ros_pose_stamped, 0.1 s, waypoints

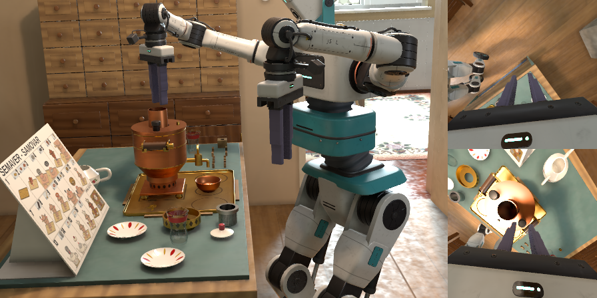R 498 -249 296, 0 0 -100, 10 -99 0, 34. L 530 433 286, 0 0 -100, 87 50 1, 31. Base. Camera 1266 1472 675, -48 -83 -28, -86 51 -4
right_pose: {position: {x: 0.4982, y: -0.2488, z: 0.2959}, orientation: {x: 0.999, y: 0.053, z: 0.000, w: 0.000}}
right_gripper: {position: 0.0341}
left_pose: {position: {x: 0.5300, y: 0.4331, z: 0.2860}, orientation: {x: 0.501, y: 0.865, z: 0.002, w: 0.001}}
left_gripper: {position: 0.0313}
base: {forward: 0.0000, left: 0.0000, turn_left: 0.000}

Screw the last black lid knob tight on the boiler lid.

right_pose: {position: {x: 0.4984, y: -0.2488, z: 0.2895}, orientation: {x: 0.973, y: 0.232, z: 0.000, w: -0.001}}
left_pose: {position: {x: 0.5300, y: 0.4332, z: 0.2857}, orientation: {x: 0.502, y: 0.865, z: 0.000, w: -0.001}}
